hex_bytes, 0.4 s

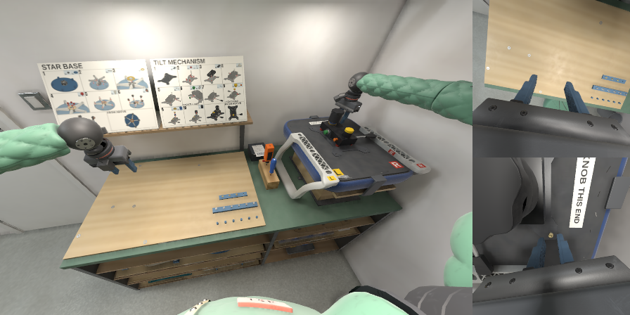R 601 469 811, 0 100 0, -39 0 92, 24. L -424 447 404, -4 97 25, 99 0 17, 55. Base. Head -6 43. Camera 1528, 0 69 73, 100 0 0

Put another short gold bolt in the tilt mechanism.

93078834B7FC800A73C8D7FB7FC7FC800800800805800800800800800
